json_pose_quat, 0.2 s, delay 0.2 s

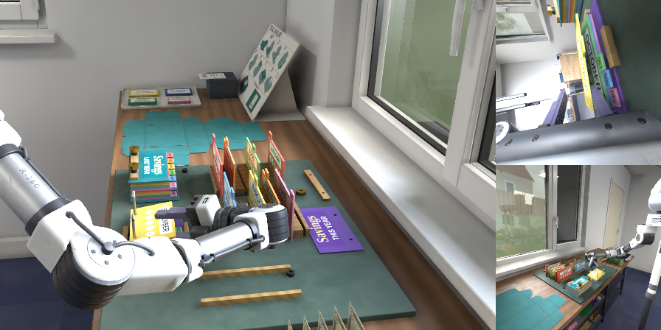R 564 113 70, -83 50 -23, 27 0 -96, 43. Base. Camera 540 -859 627, 17 90 -40, 98 -18 2
{"arm": {"position": [0.564, 0.113, 0.070], "rotation": [0.561, -0.654, -0.432, 0.267], "gripper": 0.043}, "base": [0.000, 0.000, 0.000]}

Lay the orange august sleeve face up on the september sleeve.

{"arm": {"position": [0.566, 0.112, 0.071], "gripper": 0.050}}
